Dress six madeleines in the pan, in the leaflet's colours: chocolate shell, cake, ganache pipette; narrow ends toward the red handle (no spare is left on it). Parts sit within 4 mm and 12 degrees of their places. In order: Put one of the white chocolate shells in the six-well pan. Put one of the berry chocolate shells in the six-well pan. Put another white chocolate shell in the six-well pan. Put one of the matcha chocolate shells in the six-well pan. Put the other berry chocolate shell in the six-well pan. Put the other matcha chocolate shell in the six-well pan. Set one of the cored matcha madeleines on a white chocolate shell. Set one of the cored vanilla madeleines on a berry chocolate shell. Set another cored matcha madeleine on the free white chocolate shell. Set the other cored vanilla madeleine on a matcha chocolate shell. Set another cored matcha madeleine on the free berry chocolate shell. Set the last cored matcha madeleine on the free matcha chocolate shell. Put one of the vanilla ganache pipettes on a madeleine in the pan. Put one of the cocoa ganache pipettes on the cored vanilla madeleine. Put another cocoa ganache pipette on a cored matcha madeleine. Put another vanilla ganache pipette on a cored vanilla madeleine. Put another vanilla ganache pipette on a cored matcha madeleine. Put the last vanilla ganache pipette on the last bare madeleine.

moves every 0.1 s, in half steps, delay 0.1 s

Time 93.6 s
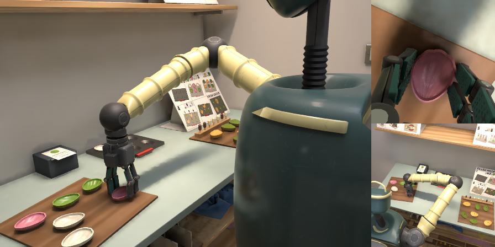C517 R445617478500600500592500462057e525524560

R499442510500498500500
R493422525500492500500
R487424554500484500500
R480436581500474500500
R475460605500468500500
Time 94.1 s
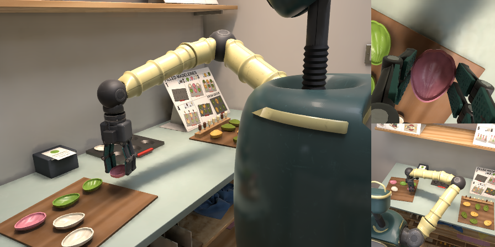C517 R443600487499600500595501470057e533519561

R473482617502464499500
R471496623502462499500e533536529
R470498621502464499500e527538526
R471500618503464501500
R470502621503462501500
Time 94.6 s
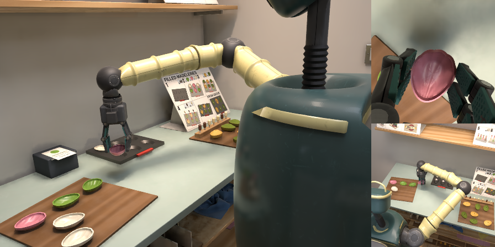C517 R436595519500600499600500504057e543526569

R470502621503462501500
R470502621503464501500
R470500621503464501500
R470502621503462501500
R470502621503462501500
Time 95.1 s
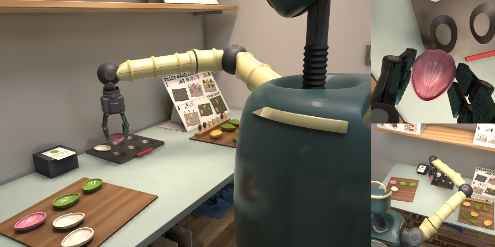C517 R429596549500600499593500535057e546533573

R470502621503462501500
R469508619503462501500
R471518614503462501500
R476528595503466501500
R481534571503470501500
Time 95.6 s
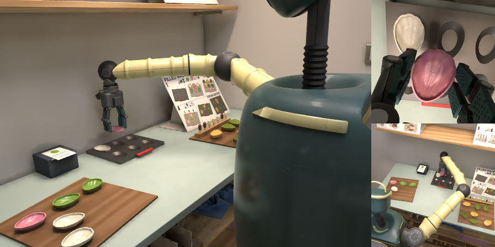C517 R420598584500600499572501569057e540539572

R487528546503478501500
R490520527503488501500
R494510510503494501500
hold
hold
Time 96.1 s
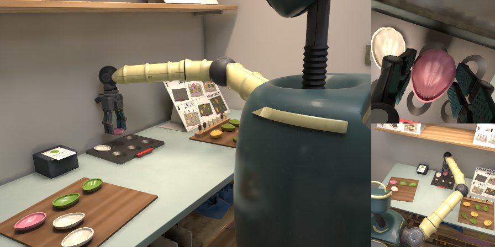C517 R418604594500600500562500579057e535544571

hold
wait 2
R499516498
R499534498
R500544500
R500544500
